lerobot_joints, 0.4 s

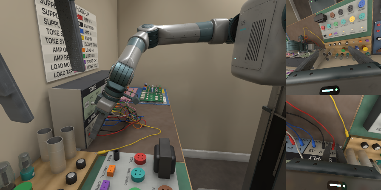R joints 87 -1 -116 81 -117 63 -84, 680 95 52, 42 0 -91, 1 100 0, 20. L joints 122 58 -125 91 -57 74 -161, 616 385 314, 3 -33 -94, 9 94 -33, 128. Torso joints 759. Base. Camera 463 610 367, 6 -96 -28, -100 -8 3
{"right_j1.pos": 87.1, "right_j2.pos": -1.1, "right_j3.pos": -116.2, "right_j4.pos": 81.2, "right_j5.pos": -116.8, "right_j6.pos": 63.4, "right_j7.pos": -84.0, "right_grip.pos": 16, "left_j1.pos": 122.4, "left_j2.pos": 58.3, "left_j3.pos": -124.9, "left_j4.pos": 91.1, "left_j5.pos": -56.7, "left_j6.pos": 73.6, "left_j7.pos": -161.4, "left_grip.pos": 100, "t1.pos": 759.3, "forward.pos": 0.0, "left.pos": 0.0, "turn_left.pos": 0.0}

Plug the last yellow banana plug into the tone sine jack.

{"right_j1.pos": 88.2, "right_j2.pos": -0.6, "right_j3.pos": -115.7, "right_j4.pos": 83.2, "right_j5.pos": -116.4, "right_j6.pos": 64.3, "right_j7.pos": -83.4, "right_grip.pos": 20, "left_j1.pos": 122.3, "left_j2.pos": 58.2, "left_j3.pos": -124.9, "left_j4.pos": 91.0, "left_j5.pos": -56.7, "left_j6.pos": 73.6, "left_j7.pos": -161.5, "left_grip.pos": 100, "t1.pos": 759.4, "forward.pos": -0.3, "left.pos": 0.0, "turn_left.pos": 0.0}
